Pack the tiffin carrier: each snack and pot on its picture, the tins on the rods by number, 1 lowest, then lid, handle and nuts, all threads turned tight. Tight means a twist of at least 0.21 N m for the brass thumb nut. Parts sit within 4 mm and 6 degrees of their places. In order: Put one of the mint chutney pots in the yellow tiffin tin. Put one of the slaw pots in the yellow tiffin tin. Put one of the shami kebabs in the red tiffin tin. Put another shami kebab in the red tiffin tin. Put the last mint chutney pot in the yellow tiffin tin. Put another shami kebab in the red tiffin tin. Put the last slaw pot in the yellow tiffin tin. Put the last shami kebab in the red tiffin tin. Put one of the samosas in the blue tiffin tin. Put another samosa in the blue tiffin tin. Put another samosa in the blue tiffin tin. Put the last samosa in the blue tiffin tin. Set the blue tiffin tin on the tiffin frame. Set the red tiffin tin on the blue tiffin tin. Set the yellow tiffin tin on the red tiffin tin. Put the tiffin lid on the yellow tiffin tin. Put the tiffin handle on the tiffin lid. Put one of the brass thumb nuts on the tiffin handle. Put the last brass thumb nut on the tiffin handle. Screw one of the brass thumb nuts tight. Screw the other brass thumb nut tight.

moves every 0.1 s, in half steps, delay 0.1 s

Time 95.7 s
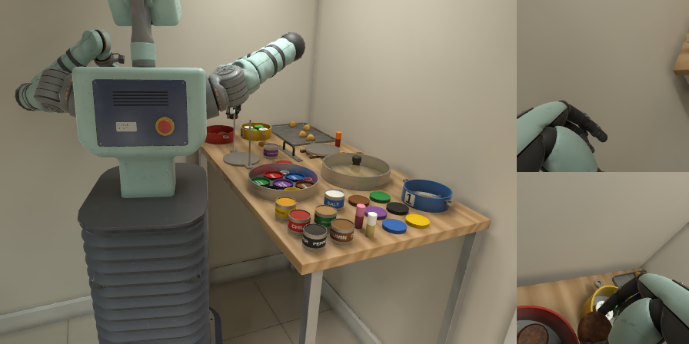C523 R473603643486599510557500582022t513515604i513563605m506536557e526529589 L373574607500600500497500400027t513488604i513433606m506463562e313573571

R417532493501468503500e454522540
R438526494500476500500
R460516496500484500500
R483506497501492503500
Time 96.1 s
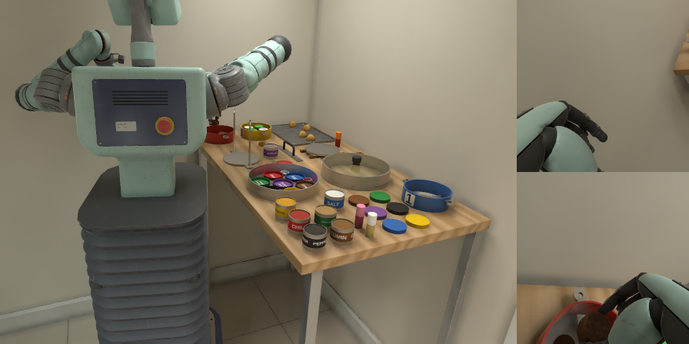C523 R455610642485599506536500593022t513515604i513563605m506536557e516532597 L373574607500600500497500400027t513488604i513433606m506463562e313574571

hold
R501496498
hold
hold
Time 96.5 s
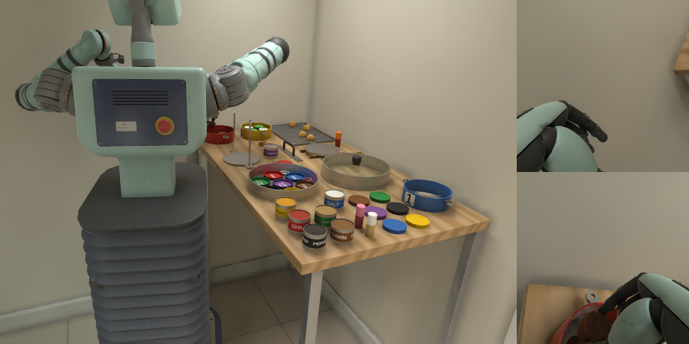C523 R452611642483598506533500594022t513515604i513563605m506536557e516533598 L373574607500600500497500400027t513488604i513433606m506463562e313573571

hold
R501498498
R503498499
hold
hold
